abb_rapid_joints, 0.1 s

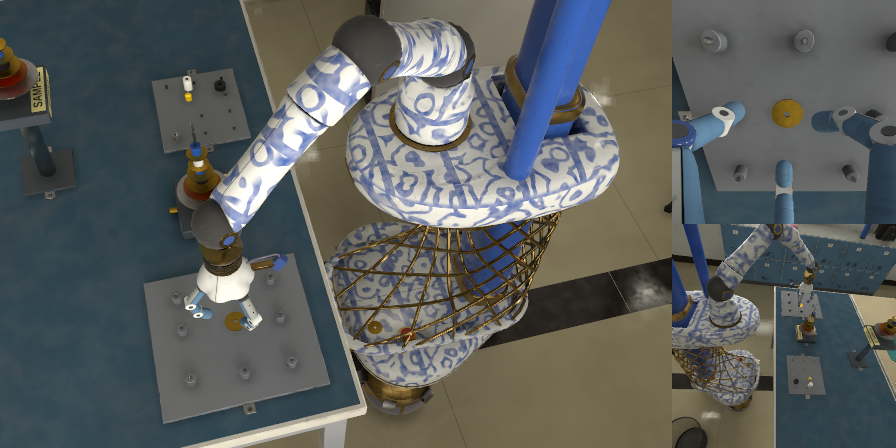R joints -44 47 -17 89 17 47 -41, 501 280 849, 0 0 -100, 48 88 0, 68, tips 0 -50 147, 32 18 139, -34 20 142. Torso joints 531. Base. Camera 519 946 2028, -16 -55 -82, -97 24 3
MoveAbsJ [-43.8,46.7,-16.8,89.0,16.9,46.8,-40.8], vmax, fine, tool0;
g_MoveTo 67.8;
Set_thumb [0.0,-49.6,146.8];
Set_index [31.6,18.1,139.0];
Set_middle [-34.4,19.7,142.2];
Set_torso [530.8];
Set_base [0.0,0.0,0.0];

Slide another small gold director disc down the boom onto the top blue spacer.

MoveAbsJ [-43.5,47.6,-16.3,89.3,17.2,45.2,-41.0], vmax, fine, tool0;
g_MoveTo 56.1;
Set_thumb [0.0,-38.6,140.8];
Set_index [28.6,16.1,133.0];
Set_middle [-30.4,17.7,136.2];
Set_base [-0.1,0.0,0.0];
